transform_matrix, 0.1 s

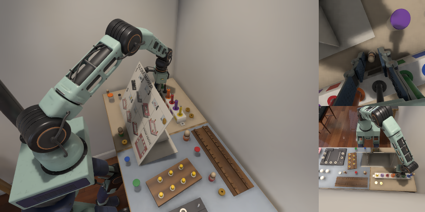R 498 351 26, -17 3 -99, 13 99 1, 31. Base. Camera 226 -401 714, 26 67 -70, 93 -37 0
matrix: -0.977 0.134 -0.167 0.498 0.131 0.991 0.029 0.351 0.170 0.006 -0.985 0.026; gripper: 0.031
base: 0.000 0.000 0.000

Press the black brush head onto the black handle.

matrix: -0.977 0.134 -0.166 0.498 0.131 0.991 0.029 0.351 0.169 0.007 -0.986 0.026; gripper: 0.008
